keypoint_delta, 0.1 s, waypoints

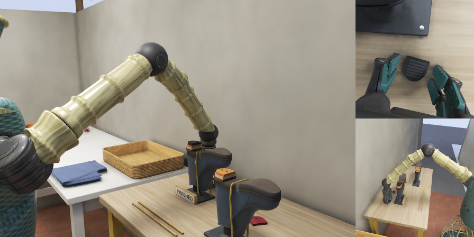R 125 546 1447, 0 100 0, -35 0 94, 67. Base. Camera 566, -1 17 99, 100 3 0

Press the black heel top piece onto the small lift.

R499500499490500531512500471 B500500500
